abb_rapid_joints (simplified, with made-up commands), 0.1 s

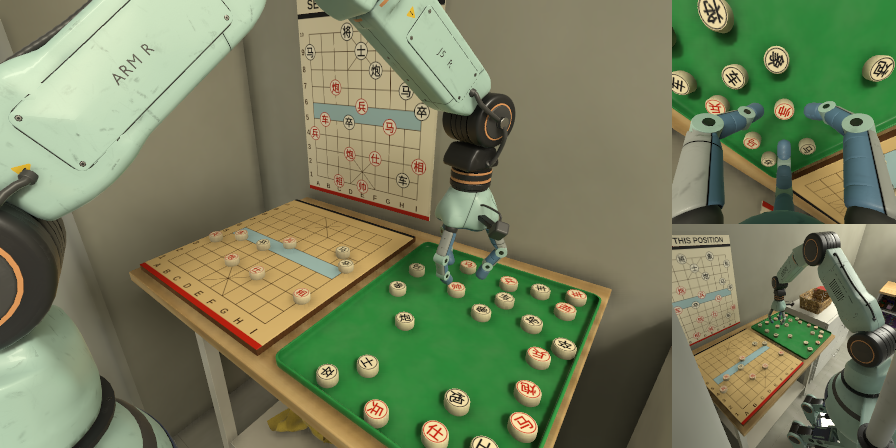R joints 28 35 87 7 48 -134, 473 -258 58, 0 0 -100, -21 98 0, 53, tips 0 -35 147, 30 17 146, -30 18 147. Torso joints 189. Base. Camera -104 -380 413, 76 49 -43, 52 -85 -4
MoveAbsJ [27.6,35.3,87.4,6.9,48.1,-134.2], v10, fine, tool0;
g_MoveTo 53.3;
Set_thumb [0.0,-34.5,146.7];
Set_index [30.0,17.0,146.4];
Set_middle [-30.2,17.6,147.0];
Set_torso [189.3];
Set_base [0.0,0.0,0.0];

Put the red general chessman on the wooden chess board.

MoveAbsJ [27.5,36.2,87.5,7.0,47.1,-134.3], v80, fine, tool0;
g_MoveTo 53.9;
Set_index [30.9,17.2,146.4];
Set_middle [-30.3,17.7,146.9];
